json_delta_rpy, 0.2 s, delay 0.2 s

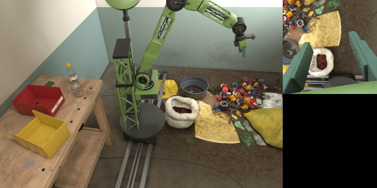R 820 -90 1083, 35 1 -94, 3 -100 0, 62. Base. Camera 172 -1430 1948, -8 73 -68, 100 3 -8

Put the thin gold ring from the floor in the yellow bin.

{"base": {"forward": 0.0, "left": 0.0, "turn_left": 2.7}}
